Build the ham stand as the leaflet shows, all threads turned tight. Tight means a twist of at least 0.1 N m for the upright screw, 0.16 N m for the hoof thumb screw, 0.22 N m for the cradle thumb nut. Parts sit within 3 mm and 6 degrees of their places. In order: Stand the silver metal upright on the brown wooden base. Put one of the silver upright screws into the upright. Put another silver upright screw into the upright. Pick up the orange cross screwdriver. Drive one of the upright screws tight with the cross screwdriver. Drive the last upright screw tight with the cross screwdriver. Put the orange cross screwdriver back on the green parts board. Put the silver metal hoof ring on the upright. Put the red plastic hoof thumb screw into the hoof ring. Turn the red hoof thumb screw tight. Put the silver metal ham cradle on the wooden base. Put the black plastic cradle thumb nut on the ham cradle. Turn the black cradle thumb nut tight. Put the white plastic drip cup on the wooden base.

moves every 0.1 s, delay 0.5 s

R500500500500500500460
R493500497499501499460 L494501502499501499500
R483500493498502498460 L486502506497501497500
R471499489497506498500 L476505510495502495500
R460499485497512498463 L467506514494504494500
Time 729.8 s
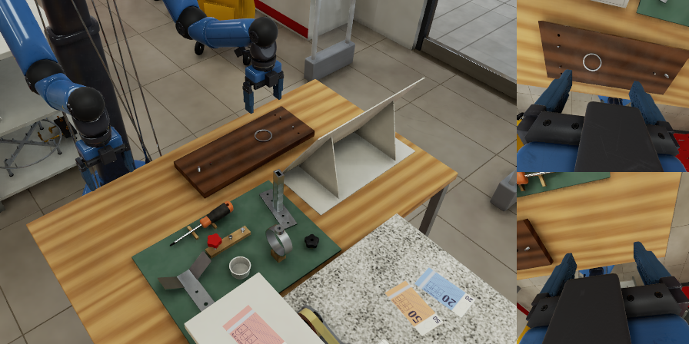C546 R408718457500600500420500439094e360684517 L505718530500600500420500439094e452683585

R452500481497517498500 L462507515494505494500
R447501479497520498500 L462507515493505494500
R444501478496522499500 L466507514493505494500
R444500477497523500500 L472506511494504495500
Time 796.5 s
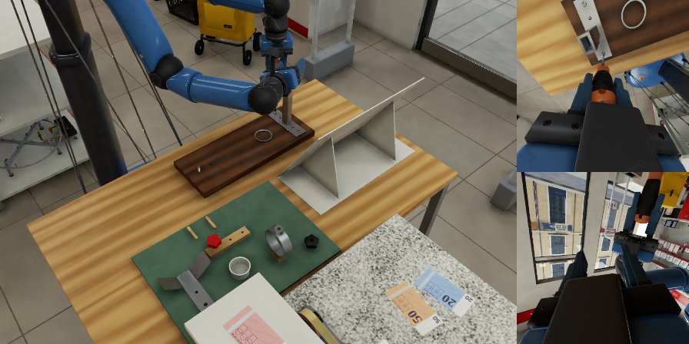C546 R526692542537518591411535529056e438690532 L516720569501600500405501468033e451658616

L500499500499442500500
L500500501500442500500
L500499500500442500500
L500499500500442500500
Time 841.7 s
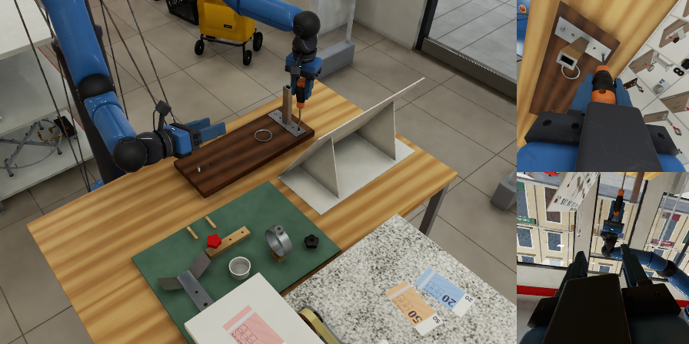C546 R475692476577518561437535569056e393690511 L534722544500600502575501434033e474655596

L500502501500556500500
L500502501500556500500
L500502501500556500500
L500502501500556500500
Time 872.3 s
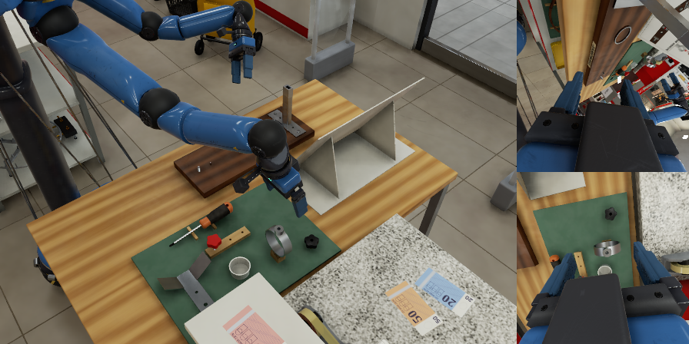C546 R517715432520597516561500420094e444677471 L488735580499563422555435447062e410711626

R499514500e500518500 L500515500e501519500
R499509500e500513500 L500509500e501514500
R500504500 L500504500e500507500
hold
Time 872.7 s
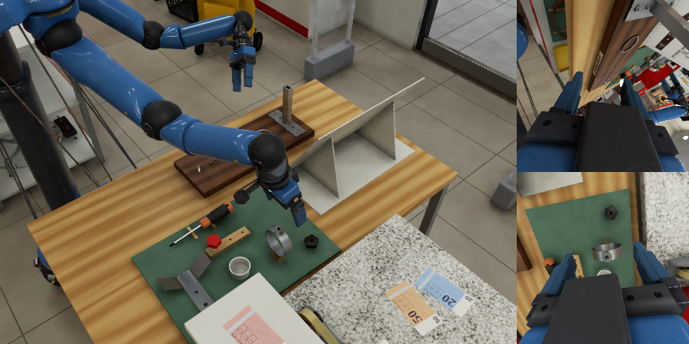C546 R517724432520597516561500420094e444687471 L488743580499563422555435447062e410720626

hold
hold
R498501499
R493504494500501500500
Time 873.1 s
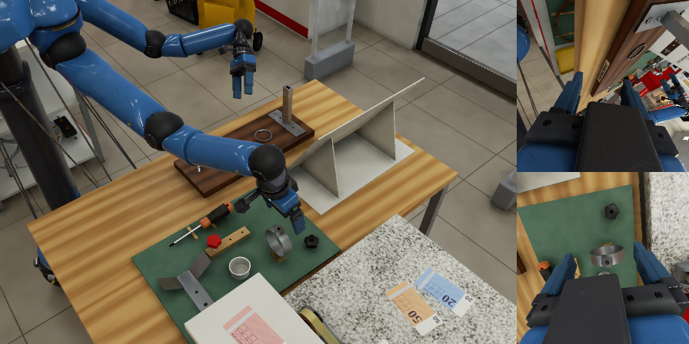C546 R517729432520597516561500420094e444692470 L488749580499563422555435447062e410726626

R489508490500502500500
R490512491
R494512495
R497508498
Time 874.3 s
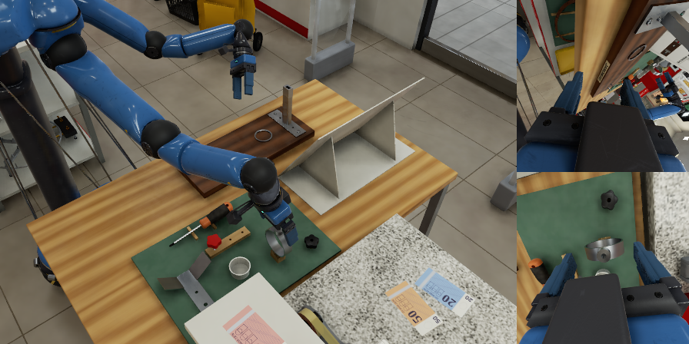C546 R513735428521597515559500419094e441697469 L488749580499563422555435447062e410726626

R500507500500501500500
R500516500
R500522501
R500523500
R499521500
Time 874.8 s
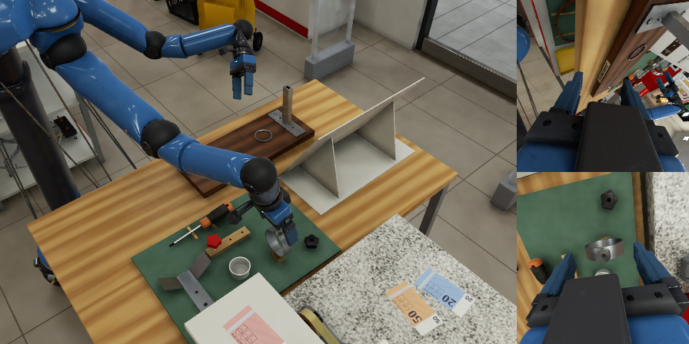C546 R513735428521597515559500419094e441697469 L488749580499563422555435447062e410726626

R499517500
R500512500
R500508500
R500504500
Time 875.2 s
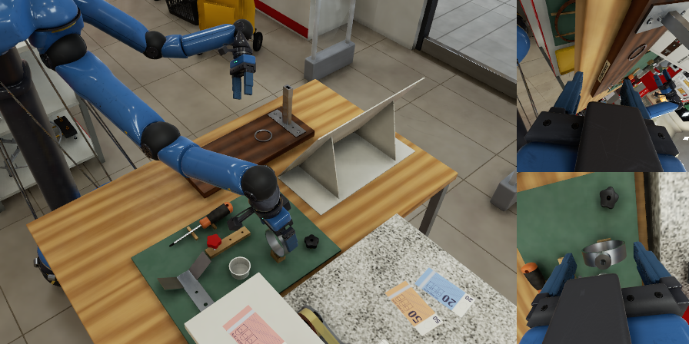C546 R513744428521597515559500419094e440700470 L488749580499563422555435447062e410726626

hold
hold
R499499500500500500460
R499499500500500500460
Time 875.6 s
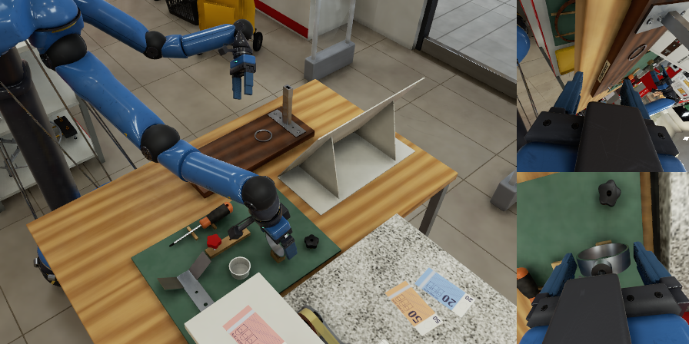C546 R513750428521597515559500419094e440702470 L488749580499563422555435447062e410726626

R500500500500500500460
R500500500
R500499500499500500460
R500499500499500499490
R500499500500500499490
R499499500500500500490
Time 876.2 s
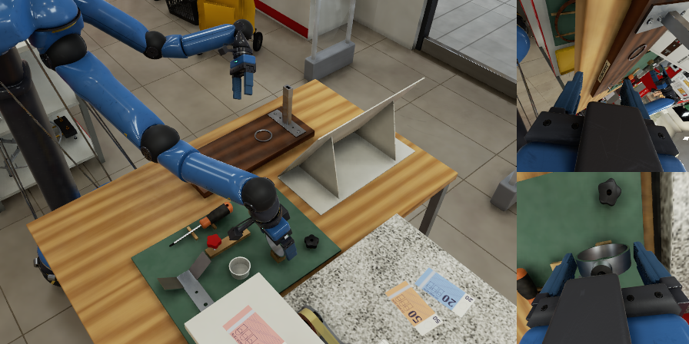C546 R513750428521597515558500419086e440702470 L488749580499563422555435447062e410726626

hold
hold
hold
hold
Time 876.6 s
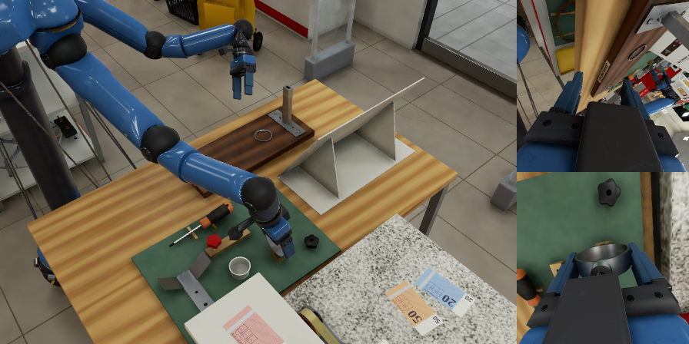C546 R513750428521597515559500419080e439703470 L488749580499563422555435447062e410726626

hold
R500498500 L500498500
R500495500e500494500 L500495500e500495500
R500490500e500490500 L499491500e500491500
R499485500e500486500 L499487500e500487500
R499481500e500483500 L499483501e500483500
R499477500e500480500 L499478501e500480500
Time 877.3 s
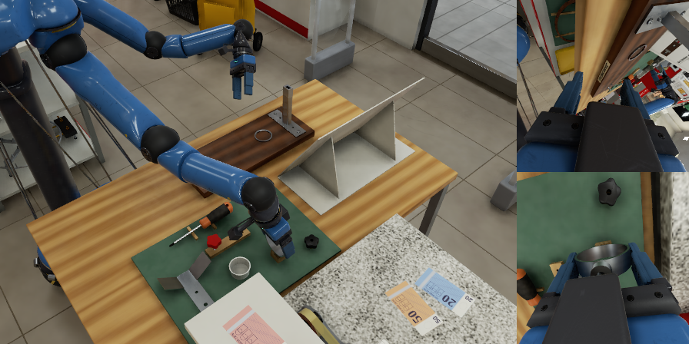C546 R513750428521597515559500419080e439703470 L488749580499563422555435447062e410726626

R499474501e500478500 L499475500e500479500
R500472501e500477499 L500474500e501478500
R500475500e500478499 L500477500e501479500
R499479500e500480499 L499480500e500481500
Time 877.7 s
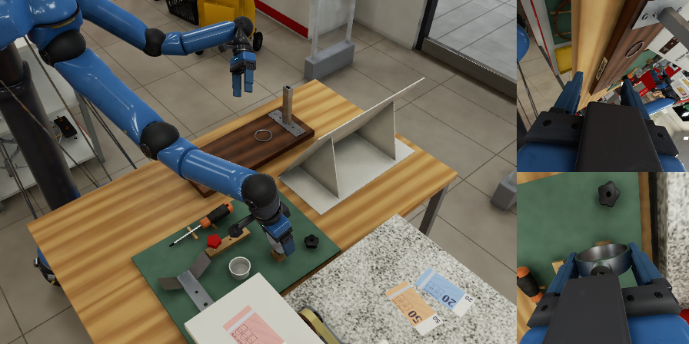C546 R513745428521597515559500419080e440697470 L488744580499563422555435447062e410720626

R499480500e500480500 L499480500e500481500
R499479500e500480500 L500479500e500480500
R499479500e500480500 L500480501e500480500
R499479501e500480500 L499480501e500480500
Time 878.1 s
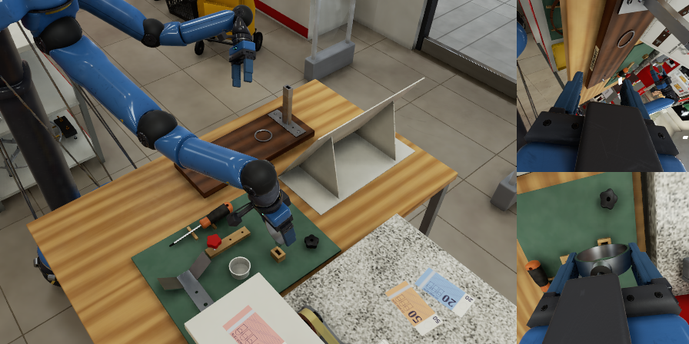C546 R513734428521597515559499419080e440687470 L488733580499563422555435447062e410710626

R500477501e500479500 L499479500e500480500
R500478500e500479500 L499480500e500480500
R499480500e500480499 L499481500e500480500
R499479500e500479500 L500480500e500480500
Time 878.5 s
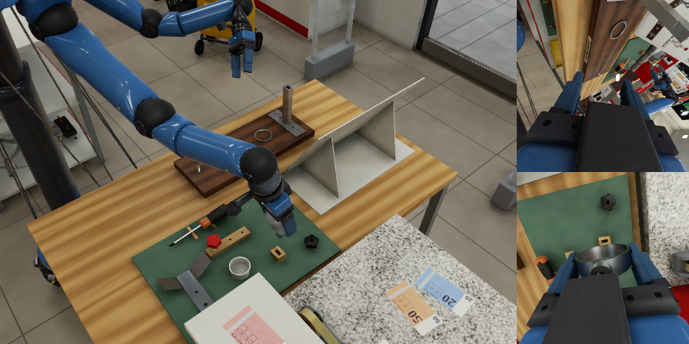C546 R513725428521597515559500419080e440678470 L488724580499563422555435447062e410701626

R500479500e500480500 L500480500e500480500
R500479500e500480500 L499479501e500481500
R499480501e500481500 L499480501e500481500
R499479501e500480500 L499481500e500480500
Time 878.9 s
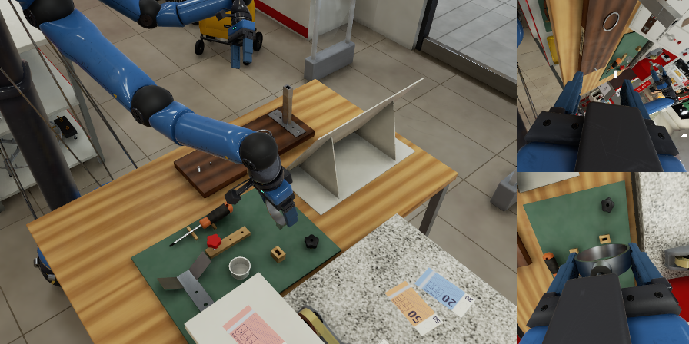C546 R513716428521597515559500419080e440669470 L488716580499563422555435447062e410692626

R499478500e500479500 L499479500e500479500
R499477500e500478499 L499478500e500479500
R499477500e500478499 L500478501e500479500
R500477500e500479500 L500479501e500479500
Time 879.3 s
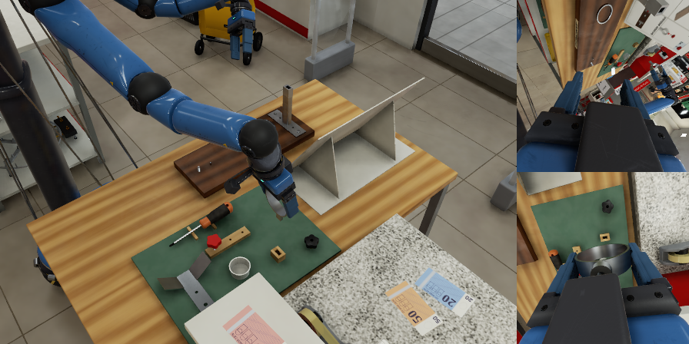C546 R513708428521597515559500419080e440660470 L488707580499563422555435447062e410684626

R500479500e500479500 L499479500e500480500
R499479501e500480500 L499479500e500480500
R499480500e500480500 L499481500e500480500
R499483500e500480500 L500485500e499481500
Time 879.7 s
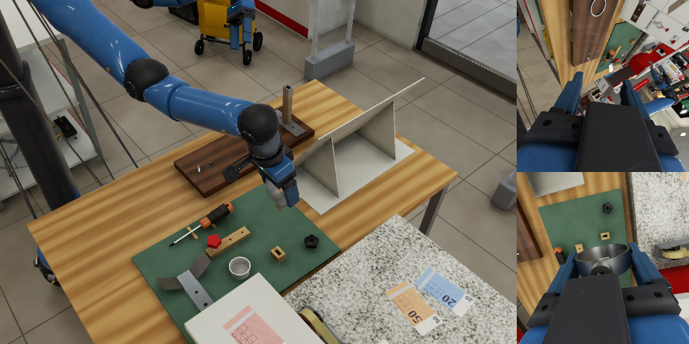C546 R513698428521597515559500419080e440651470 L488697580499563422555435447062e410674626

R499488500e500485500 L500489500e499485500
R499493500e500492500 L499493501e500492500
hold
L500499500
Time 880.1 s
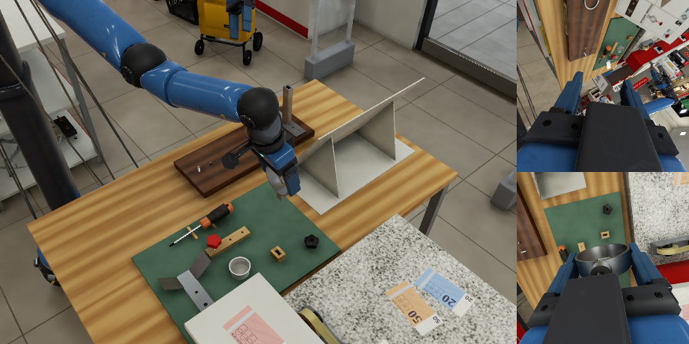C546 R513689428521597515559500419080e440641470 L488688580499563422555435447062e410665626

R500498501 L500499500
hold
hold
R500499511
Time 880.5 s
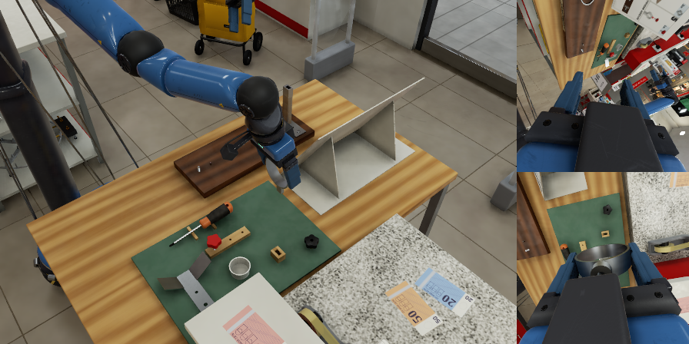C546 R513685428521597515559500419080e439637470 L488684580499563422555435447062e410661626

R501500524
R502502537
R504503546
R504504553
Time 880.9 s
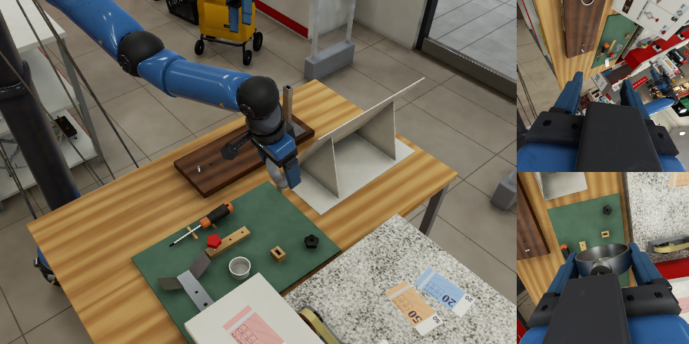C546 R513685428521597515559500419080e439638471 L488684580499563422555435447062e410661626

R504504558
R504505560501499500500
R504505560
R504504559
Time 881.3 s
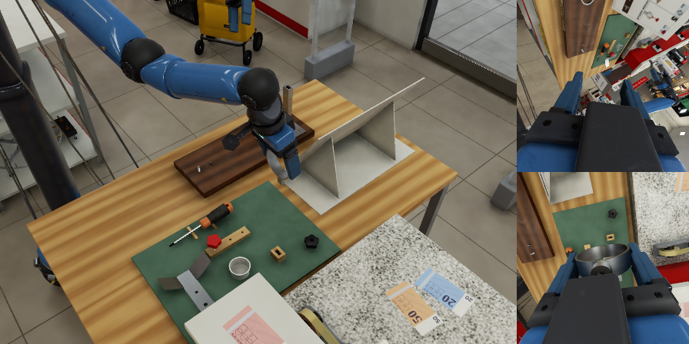C546 R514686440521597514558499419080e439650480 L488684580499563422555435447062e410661626

R504504559
R504505559500499500500
R505505560
R505504560
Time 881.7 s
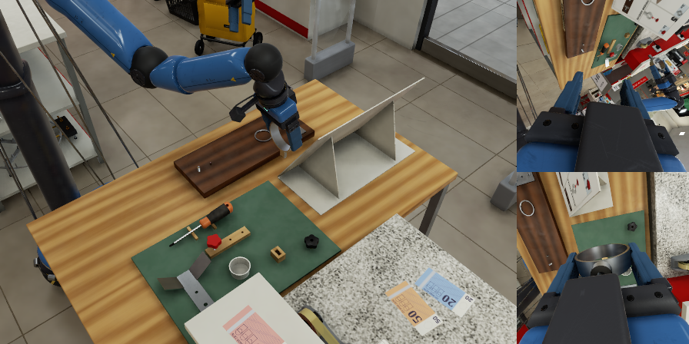C546 R517689466521597515559499419080e438661494 L488684580499563422555435447062e410661626

R504504559
R504504558501499500500
R504505559
R504505559
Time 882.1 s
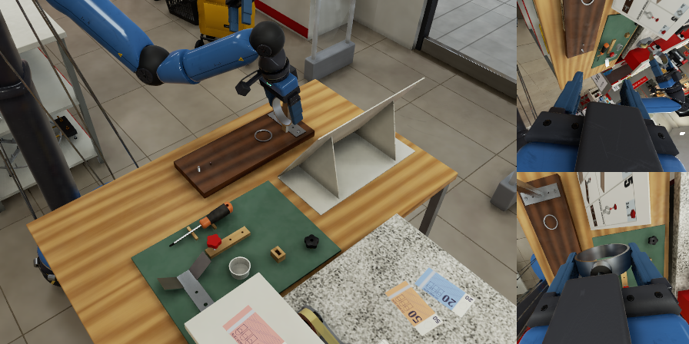C546 R519692493521597515559499420080e437667507 L488684580499563422555435447062e410661626

R504506558
R503507553500499500500
R503508547
R502510539
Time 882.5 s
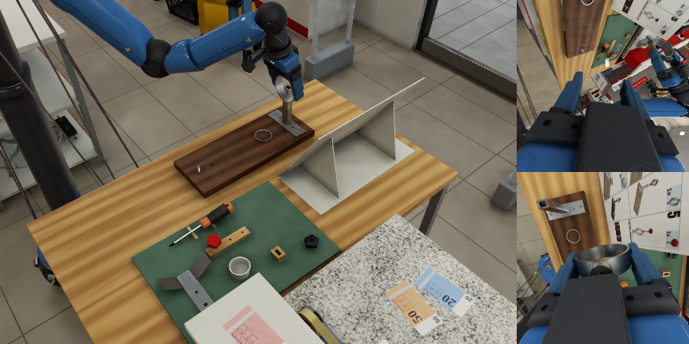C546 R522694519521597515560500420080e437669519 L488684580499563422555435447062e410661626

R502511531
R501511520
R501511512
R500507505
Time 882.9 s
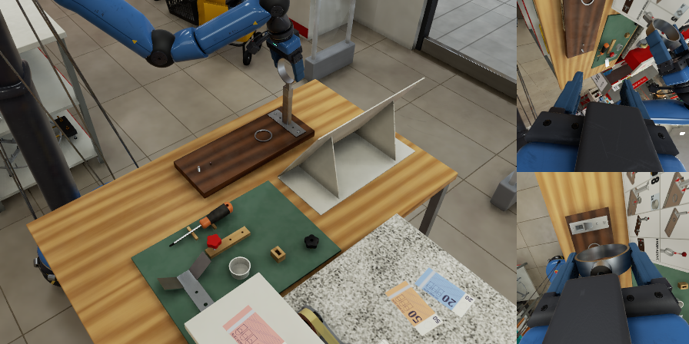C546 R524698544520597515561500421080e438668530 L488684580499563422555435447062e410661626

hold
hold
hold
hold
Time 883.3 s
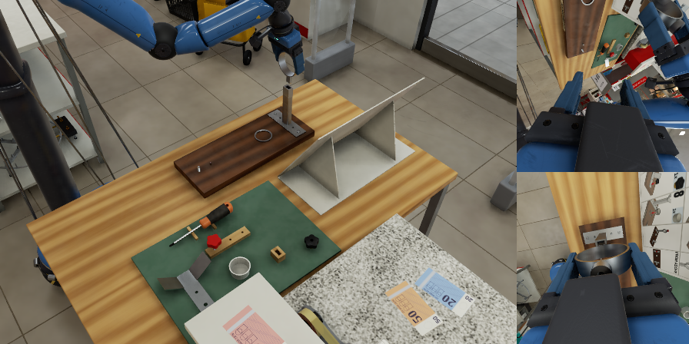C546 R526703556520597515561500421080e438668535 L488684580499563422555435447062e410661626

R499498500
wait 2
R499499500
R498501500
R498503501
R498503501
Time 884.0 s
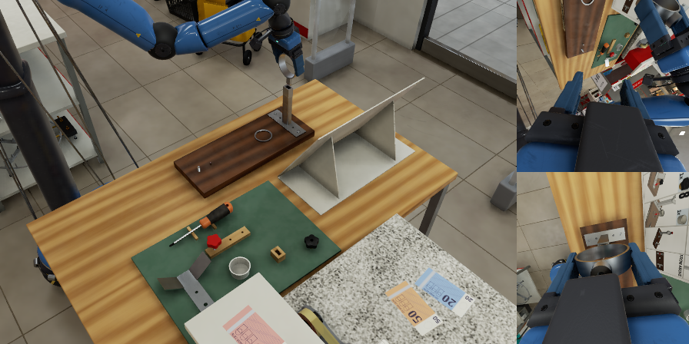C546 R526705557520597515561500421080e437668535 L488684580499563422555435447062e410661626

R499504500499500500500
R499504500
R499504500
R499504500
R499504500
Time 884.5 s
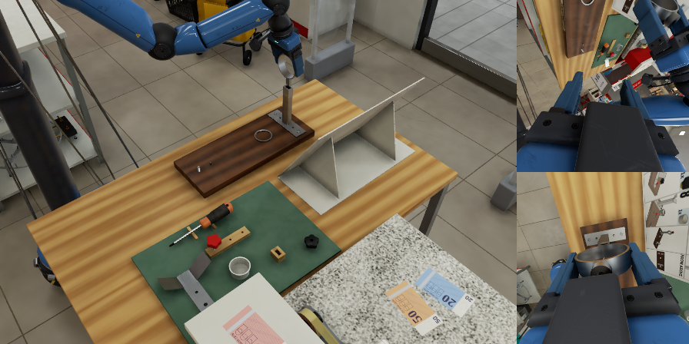C546 R525706557520597515561500421080e437669535 L488684580499563422555435447062e410661626

R500504500
R500504500
R499503500
R499504500
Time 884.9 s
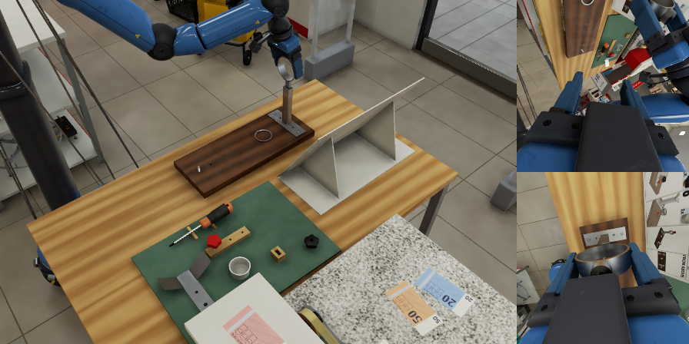C546 R525708557520597515561499421080e436669535 L488684580499563422555435447062e410661626

R499504500
R499503500
R500503500
R500504500
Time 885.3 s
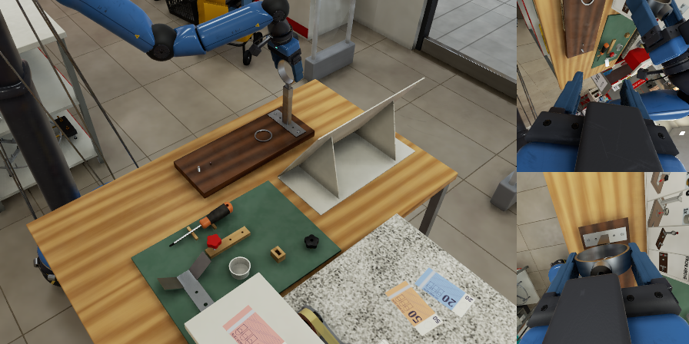C546 R525711557520597515561499421080e436670535 L488684580499563422555435447062e410661626

R499503499
R499502499
hold
hold
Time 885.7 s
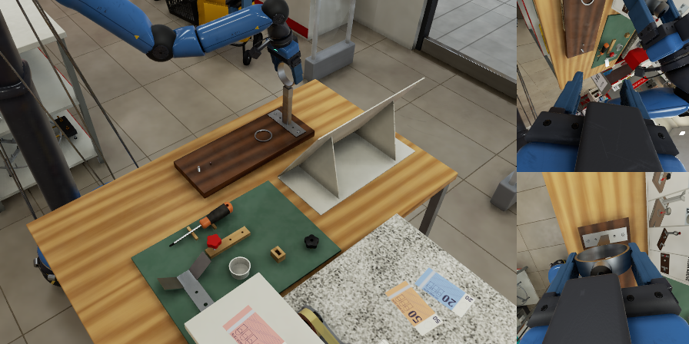C546 R525713557520597515561499421080e436670535 L488684580499563422555435447062e410661626

R499499500500500500514
R499496500
R500488500
R500479500
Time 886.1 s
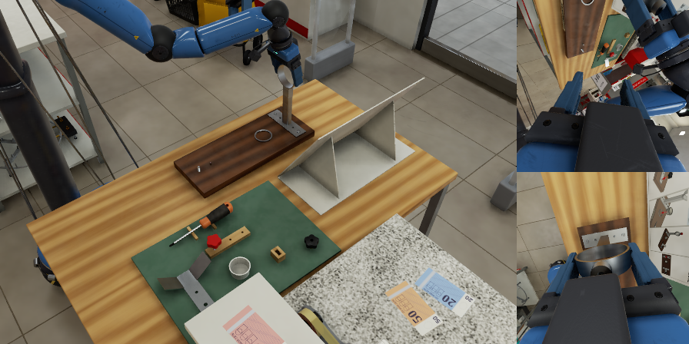C546 R525714557520597515561499421080e435670535 L488684580499563422555435447062e410661626

R499469500
R497464497
R491468480
R484478462499499501468
R480495450499497502500
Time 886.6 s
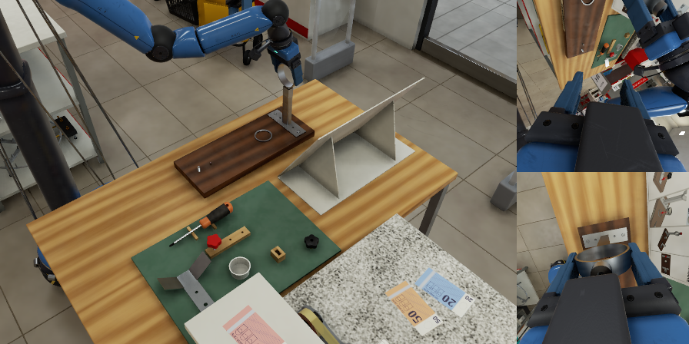C546 R525711557520597515561499421087e436669535 L488684580499563422555435447062e410661626

R477510444498496503500
R476519444498496503500
R476522445498496503500
R477523446497496503500
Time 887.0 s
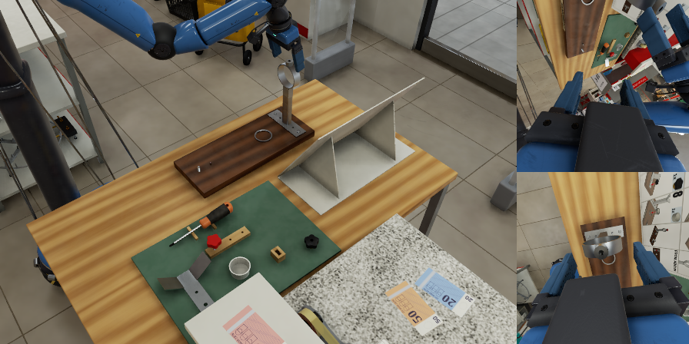C546 R522697551521597515561499421094e436670532 L488684580499563422555435447062e410661626

R477523447497496503500
R477523447497496503500
R477523447497496503500
R477523446497496503500
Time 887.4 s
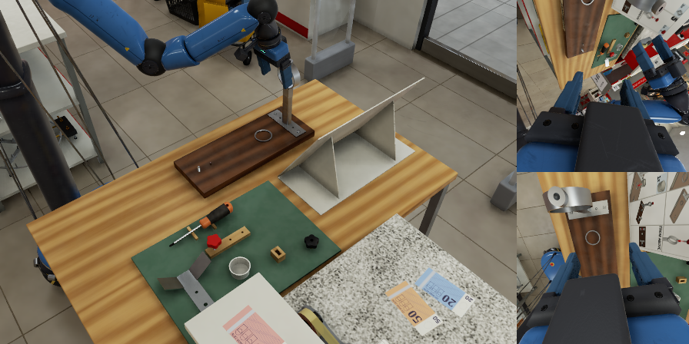C546 R512702527516598514566500424066e428677521 L488684580499563422555435447062e410661626

R478523446497496503500
R477523447497497503500
R477522447497497502500
R477522447496496502500
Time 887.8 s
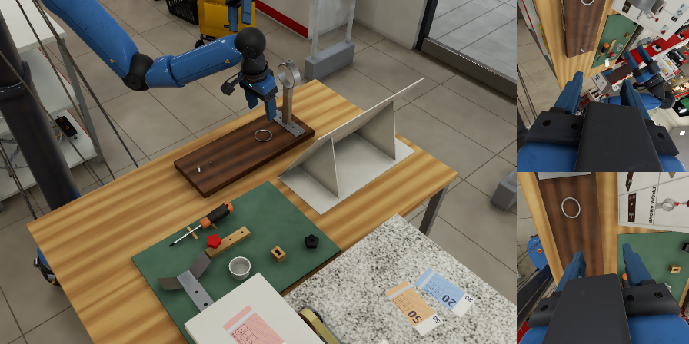C546 R502712504511599511570500429062e420681513 L488684580499563422555435447062e410661626

R478523447496496502500
R478523446497496502500
R478522447497496502500
R480522451497497502500
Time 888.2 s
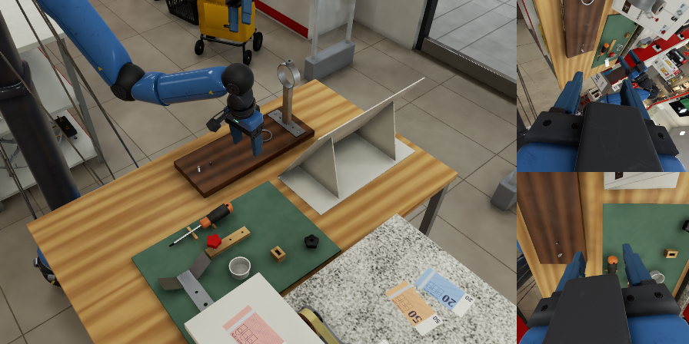C546 R491723480506600508574501433062e415682505 L488684580499563422555435447062e410661626

R482521456497497502500
R486519464
R489517472498499500500
R492515480
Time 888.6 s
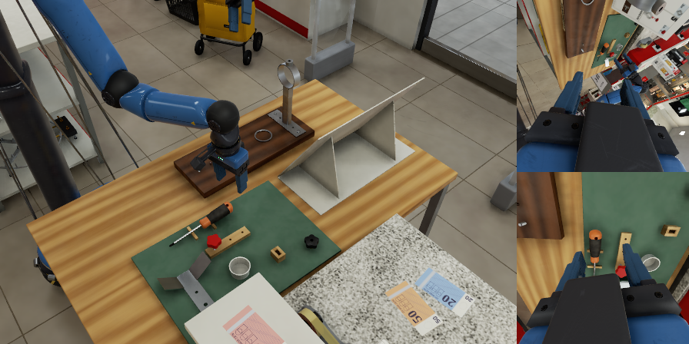C546 R480733456503600504579500438062e413681497 L488684580499563422555435447062e410661626

R495513488
R498507495
hold
hold
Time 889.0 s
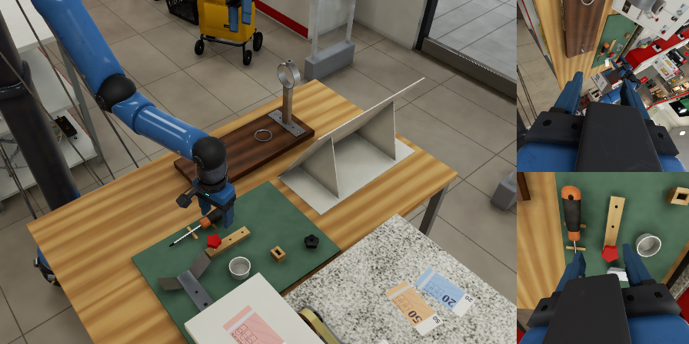C546 R473743438500600502581501441062e413678490 L488684580499563422555435447062e410661626

hold
hold
R501500500
hold
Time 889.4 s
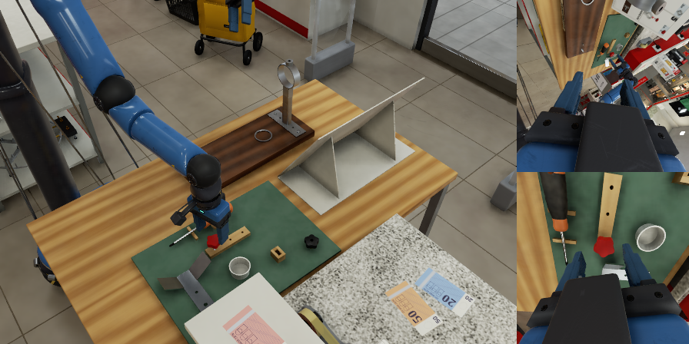C546 R471747433500600500581500441062e413677488 L488684580499563422555435447062e410661626

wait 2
R500508499
R500516499
R500518499
R500517500
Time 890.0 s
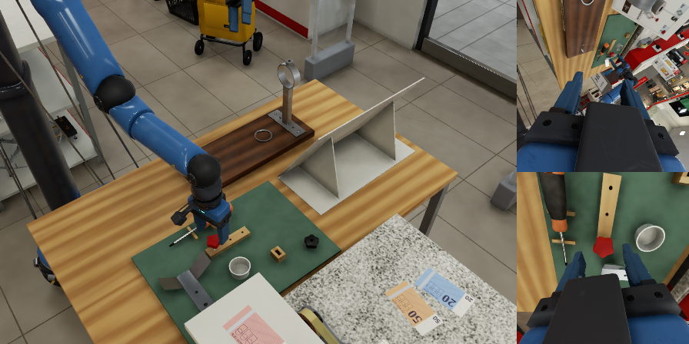C546 R471747433500600500581500441062e413677488 L488684580499563422555435447062e410661626

R500513500
R499509500
R499504500
R500501500
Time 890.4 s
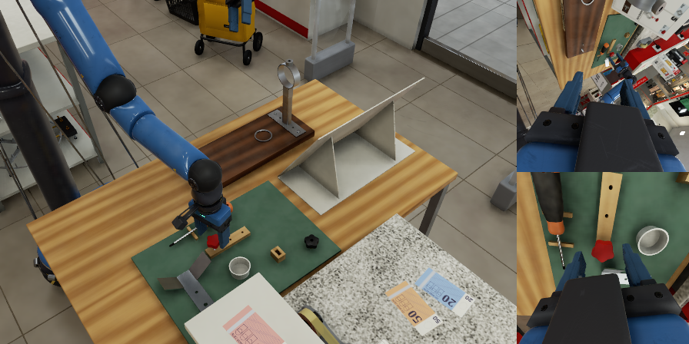C546 R471753433500600500581500441062e415676486 L488684580499563422555435447062e410661626

hold
R500500500500500501460
R499500500500500501460
R500499500500500500460
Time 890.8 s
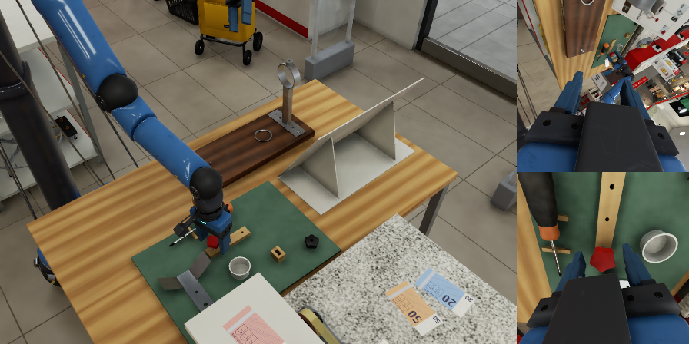C546 R471758433500600500581500441062e416674485 L488684580499563422555435447062e410661626

R500499500
R500499500500500500460
R499500500500500500460
R499500500500500500490
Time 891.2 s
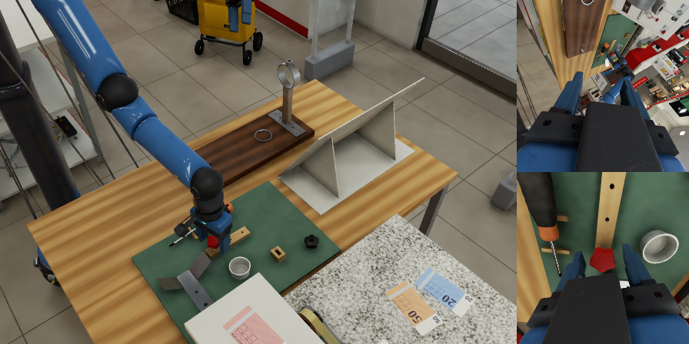C546 R471758433499600500581501441062e416674485 L488684580499563422555435447062e410661626

R500500500500500500490
R500500500500500500490
hold
hold
